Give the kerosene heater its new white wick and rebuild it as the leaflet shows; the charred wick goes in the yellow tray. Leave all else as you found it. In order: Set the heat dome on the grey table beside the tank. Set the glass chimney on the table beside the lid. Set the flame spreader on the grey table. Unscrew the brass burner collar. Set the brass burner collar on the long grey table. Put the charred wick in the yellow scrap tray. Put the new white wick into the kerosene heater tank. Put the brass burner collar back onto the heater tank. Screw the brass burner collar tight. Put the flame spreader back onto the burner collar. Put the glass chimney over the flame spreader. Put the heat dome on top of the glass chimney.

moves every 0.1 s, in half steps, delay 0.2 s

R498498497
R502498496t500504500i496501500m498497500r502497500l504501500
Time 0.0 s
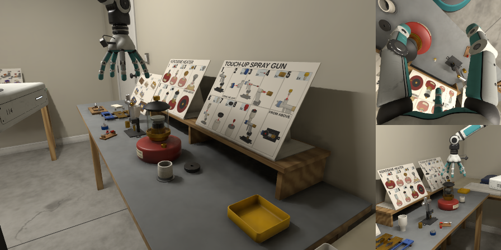C517 R435522481500600500477500597158t500410647i585472647m553573647r447573647l415472647e382412408

R509500495t500507500i493502500m496494500r504494500l507502500
R514500492500506500500t500510500i491503500m494492500r506492500l509503500
R520500490500514500500t500510500i491503500m494492500r506492500l509503500
R526502489500524500500t500508500i490503500m494492500r506492500l510503500
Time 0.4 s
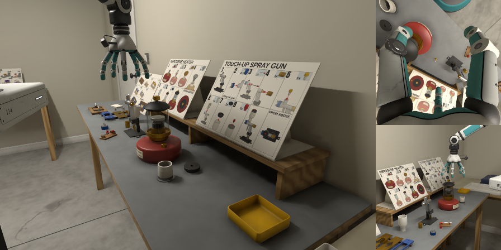C517 R437522480500600500477500597152t500416647i580474647m550568647r450568647l420474647e382413408

R533502485500532500500t500506500i490504500m494492500r506492500l510504500
R539502483502536499500t500505500i490504500m494491500r506491500l510504500
R542504481502536499500t500506500i490503500m494491500r506491500l510503500
R547506481500536500500t500507500i490503500m494491500r506491500l510503500
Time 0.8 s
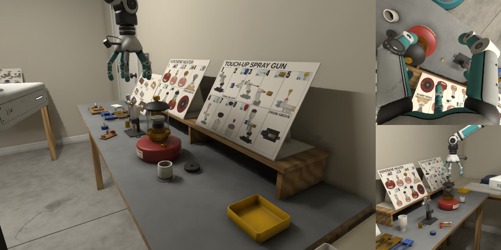C517 R443523478500600500497500600129t500426647i568478647m542558647r458558647l432478647e384413409

R549504480500536500500t500507500i489503500m493491500r507491500l511503500
R547504481499534498500t500508500i489503500m493491500r507491500l511503500
R544506480499536498500t500508500i489504500m493491500r507491500l511504500
R539506483500536500500t500509500i489504500m493491500r507491500l511504500
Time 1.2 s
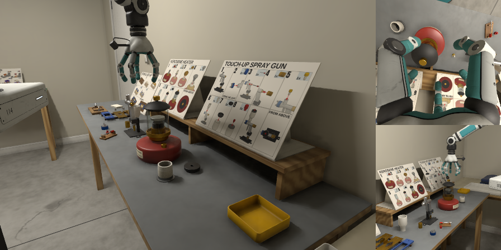C517 R454524474499600500525500597106t500435647i556482647m534547647r466547647l444482647e389415410

R536508485500536500500t500509500i489504500m493491500r507491500l511504500
R529508487501536497500t500509500i489504500m493490500r507490500l511504500
R523510488501534497500t500509500i489504500m493490500r507490500l511504500
R515510491500530500500t500510500i489504500m493490500r507490500l511504500
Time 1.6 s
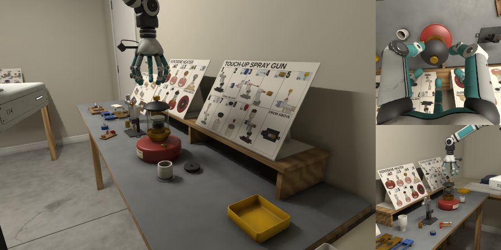C517 R464527471500600500554500584077t500447647i541487647m525535647r475535647l459487647e395417411

R509512495500526500500t500511499i489503499m493490499r507490499l511503499
R504512495500518500500t500511499i494502499m496495499r504495499l506502499
R500508496t500511500i494502500m497495500r503495500l506502500
Rt500511500
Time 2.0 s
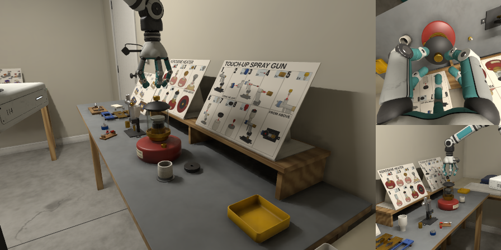C517 R466530470500600500569501572051t500460646i529491647m518524647r482524647l471491647e397418412

R499502498t500501500i498500500m499498500r501498500l502501500
Rt500508497i486504494m491488494r509488494l514504494
Rt500502500i499500500m499500500r501500500l501500500
R498498497t500503501m501502501r499502501l498499501
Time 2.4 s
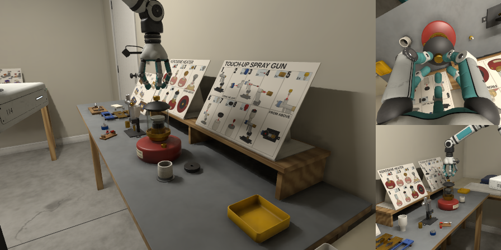C517 R467531470500600500570501572042t500467646i526492647m516522647r484522647l474492647e398419413

Rt500500501i505499502m503504502r497504502l495498502
Rt500507497i491503496m495493496r505493496l509503496
Rt500502500i502500500m501501500r499501500l499500500
Ri503499501l497499501
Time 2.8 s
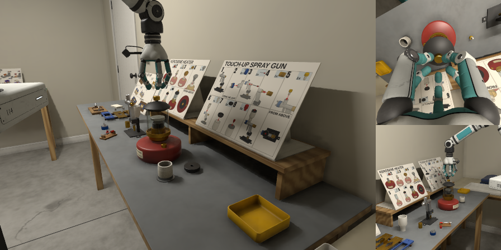C517 R467531470500600500570500572034t500473646i522493646m514519646r486519646l477493646e398419413

R497496495
hold
hold
hold
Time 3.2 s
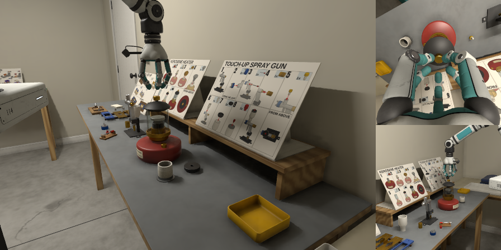C517 R466530470500600500570500572036t500473646i525492646m515521646r485521646l475492646e398419412

R499510498
R501524497t500502500i499500500m500499500r500499500l501500500
R501536497t500505500i495501500m498497500r502497500l505502500
R501540497t500508500i492502500m495494500r505494500l508503500
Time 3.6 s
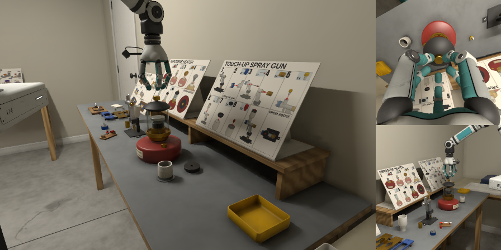C517 R466532470500600500570500572037t500473647i525492646m515521646r485521646l475492646e398419413

R499532498t500510500i490503500m494492500r506492500l510503500
R498522497t500502499i497501499m498498499r502498499l503501499
R498510497t500505497i492503495m495493496r505493496l508502495
R498504497t500509494i486505491m492489492r508489492l514504491
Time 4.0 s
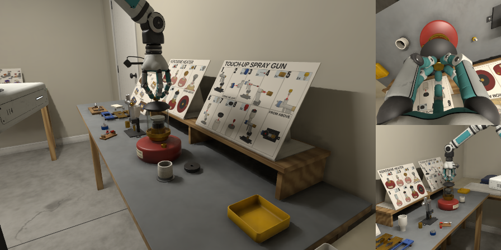C517 R467540470499600500570501572022t500482647i518494647m512516647r488516647l482494647e401421415

Rt500511494i484505491m490487491r510486491l516505491
hold
hold
R498482497
R497464499
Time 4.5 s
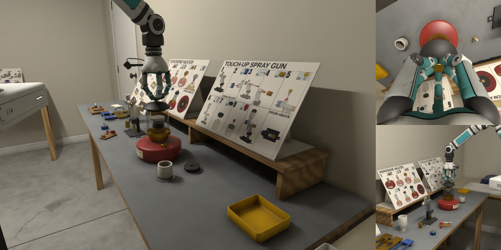C517 R467541470500600500570500572020t500483645i517494645m511515645r489515645l483495645e402421416

R492452502
R482452509
R469466519
R456484532
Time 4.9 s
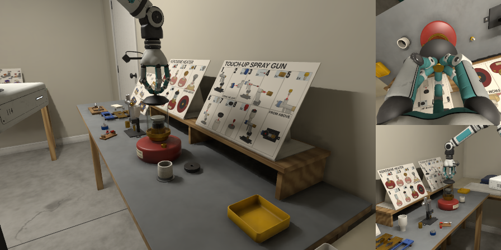C517 R466534470500600500570500572020t500483645i517494645m511515645r489515645l483494645e399420414

R439504542
R426520552
R423538554
R425550550
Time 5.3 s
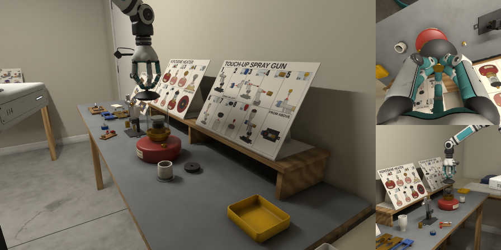C517 R455533479500600499570501572020t500483645i517494645m511515645r489515645l483494645e394418415

R435564544
R445578536
R455590530
R464594522
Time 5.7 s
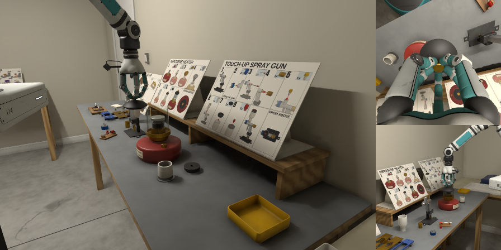C517 R440546490500600499570501572020t500483645i517494645m511515645r489515645l483494645e392421423

R473598514
R482600509
R490596506
R492586502
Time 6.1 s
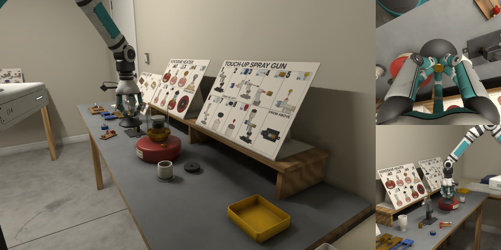C517 R432571496500600499570501572020t500483645i517494645m511515645r489515645l483494645e397432438

R495568499
R496550498
R499532498
R499518498
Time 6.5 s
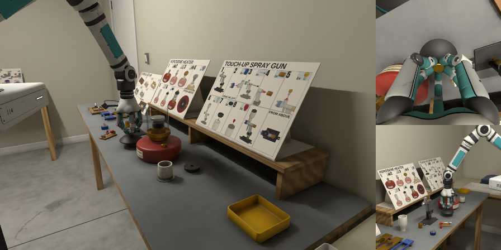C517 R431586496499600499570501572020t500483645i517494645m511515645r489515645l483494645e400440444

R500506496
hold
Rt500509495l514506491
R499500498
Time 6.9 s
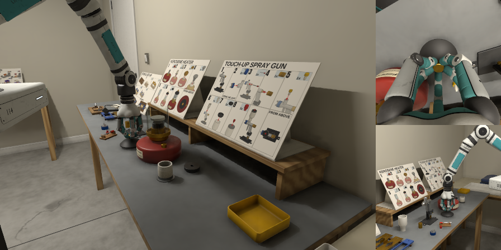C517 R431590496500600500570500572020t500483645i517494645m511515645r489515645l483494645e402443446

Rt500507497i489504494m493490494r507490494l511505494
R499498498t500502499i496501498m498497498r502497498l504501498
Rt500499500i501500500m500501500r500501500l500499500
R499498498l499500500
Rt500499500m500501500r500501500
Ri501500500m500501500r499501500l499500500
Rt500497500i503499500m502502500r498502500l497499500
Rm502502500r498502500
Ri503499500l497499500
R498494497t500498500
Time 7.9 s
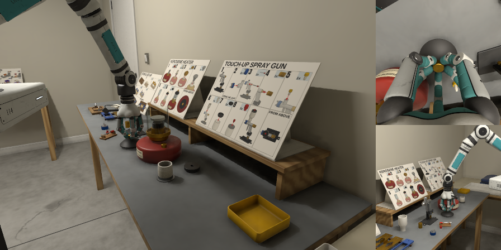C517 R431590496500600500570501572027t500479646i520493646m513518645r487518646l480493646e402443446

R498482497t500494501i506499501m503504501r497504501l495498501
R499464498t500491501i509498501m505507501r495507501l492497501
R499440498500510500500t500489501i511497501m507509501r493509501l489497501
R501420497500520500500t500488500i511496500m507510500r493510500l488497500
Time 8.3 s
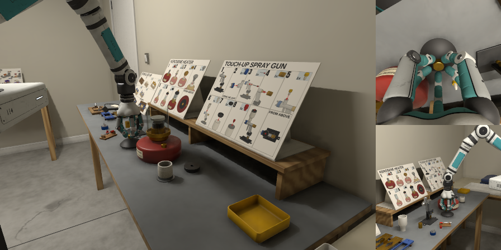C517 R431586496500600500570500572038t500473646i526492646m516521646r484521646l475491646e401441445

R503406493500528500500t500488500i511496500m507510500r493510500l488497500
R508400490500532500500t500489500i512496500m507510500r493510500l488496500
R515398486500534500500t500489500i512496500m507510500r493510500l488496500
R522400482500536500500t500489500i512496500m507510500r493510500l489496500
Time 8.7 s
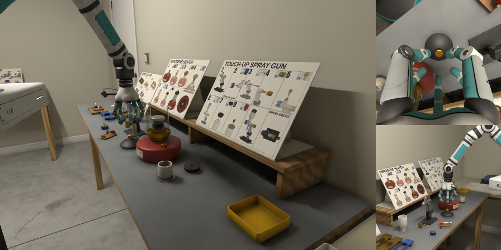C517 R432567495500600500582500557066t500458647i539487647m524533647r476533647l461488647e396430435

R529410475500536500500t500489500i511496500m507510500r493510500l489496500
R537422468498536501500t500490500i510497500m507509500r494509500l490497500
R544440464498536501500
R551458460500536500500
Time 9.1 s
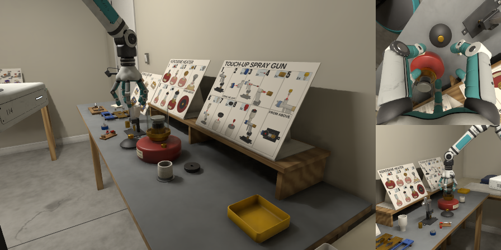C517 R439547490500600500595500532094t500445647i552483647m532544647r468544647l448483647e392421424

R561476454499536498500m501501500
R568488447499536498500
R572494445500536500500
R568500447500534500500
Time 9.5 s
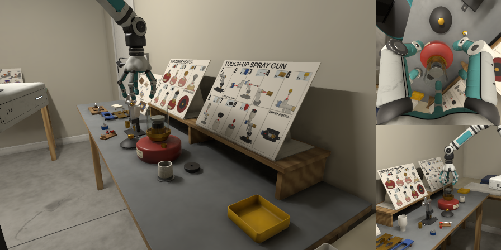C517 R450541482500600500600500507101t500441647i556482647m535547647r466547647l444482647e394420419

R556506454499528498500
R542510465499522498500
R523512479500512500500
R508514490500504500500
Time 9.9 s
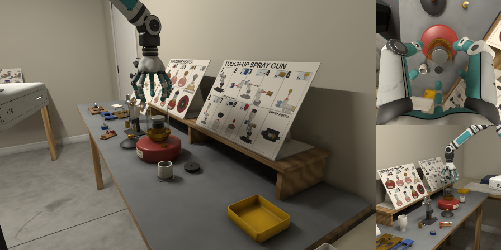C517 R464542471500600500599500484101t500441647i556482647m535547647r466547647l444482647e400421416

R501510495
R500504496
hold
hold
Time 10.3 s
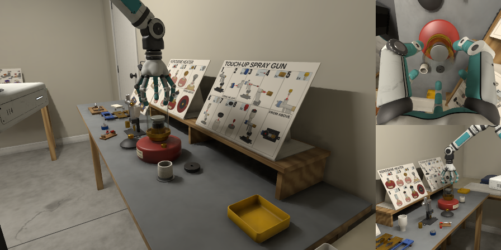C517 R467545470500600500598500480101t500441647i556482647m535547647r466547647l444482647e403422417

hold
R499510498
R500524500t500502500i498500500m499499500r501498500l502500500
R500534500t500505500i495501500m497496500r503496500l505501500
R499538498t500509500i492503500m495493500r505493500l508502500
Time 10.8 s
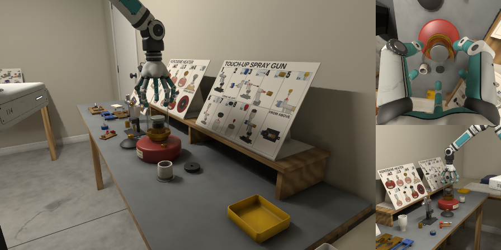C517 R467547470500600500598500480101t500442647i555482647m535547647r466547647l445482647e404424418

R498534497t500510500i490503500m493491500r506491500l510503500
R498524497t500503500i496501500m497497500r502496500l504501500
R498510497t500507499i489504498m493491498r507491498l511504498
Rt500513497i482506495m488484495r512484495l518506495
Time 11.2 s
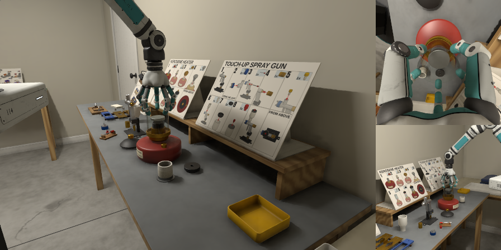C517 R467555470500600500598500480084t500450647i548484647m530541647r470541647l452484647e407426420

Rt500517495i477508493m486480493r515480493l523508493
Rt500516496
R498500497m486481494
Rl521507494
R498498497
R498482497
R498462497
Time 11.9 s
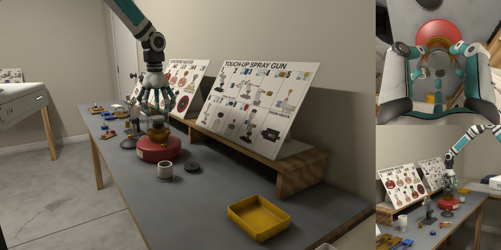C517 R467555470500600500598500480081t500452646i546485646m529540646r471539646l454485646e407426420

R499436498
R499420498
R501420497
R503430493
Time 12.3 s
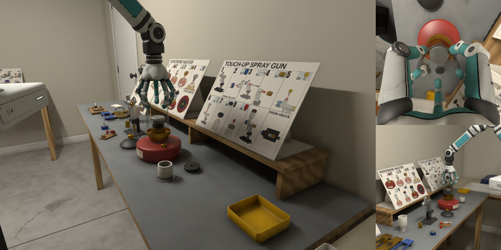C517 R467543470500600500598500480081t500452646i546485646m529540646r471539646l454485646e402422416

R511448484
R520468471
R533486454
R546502437r515482494
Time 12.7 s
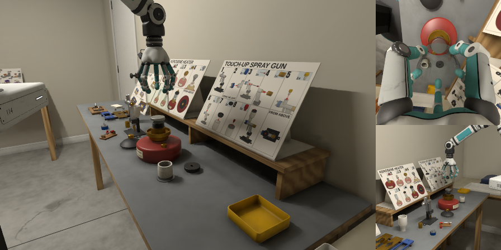C517 R469533468500600500598500480081t500452646i546485646m529539646r471539646l454485646e399419413

R556518426
R560530421
R561536419
R559540420
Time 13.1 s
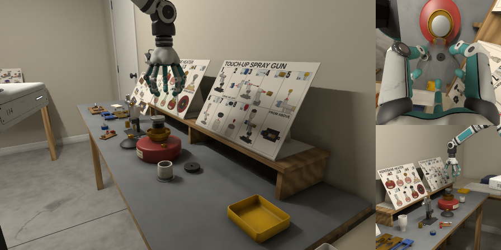C517 R480535454499600500598501480081t500452646i546485646m529539646r471540646l454485646e403420409

R558544422
R556548423
R555554425
R552558428
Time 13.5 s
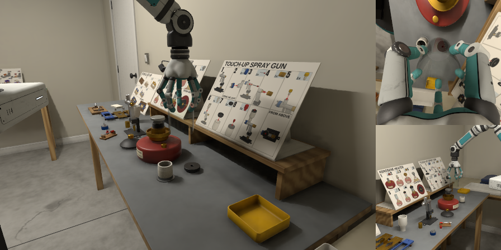C517 R493545436499600500598501480081t500452646i546485646m529539646r471540646l454485646e413425405

R548566436
R545572442
R535578453m485482494r515482494
R523576465
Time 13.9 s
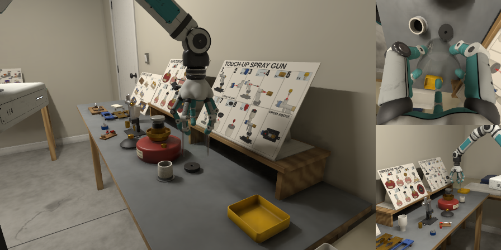C517 R506562420499600500598501480081t500452646i546485646m529539646r471540646l454485646e428436401

R511566479
R504550491
R499532498
R497518499
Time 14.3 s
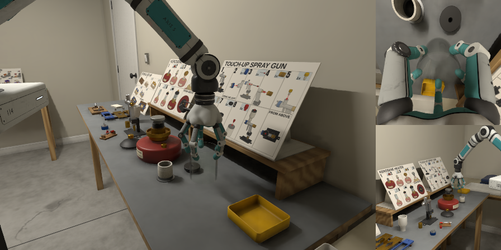C517 R510577415499600500598501480081t500452646i546485646m529540646r471540646l454485646e436445400

R499506498
hold
hold
Rt500511497i484506496m488486496r512486496l516505496
Rt500504499i494502499m496495499r504495499l506502499
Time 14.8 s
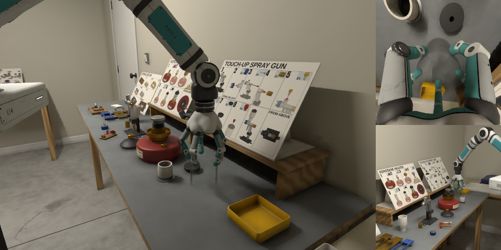C517 R510580415500600500598500480084t500451646i547484646m530540646r471540646l453485646e437447400

Rt500499500i501500500m500501500r500501500l499500500
hold
R497498499m500501500r500501500
Rt500499500i501500500r500501500l499500500
R499498498t500497500i502499500m502502500r499502500l498499500
Rt500492500i507498500m504505500r496505500l493498500
Rt500494500i506498500m504506500r496505500
Rm502503500r497503500
Rr499501500
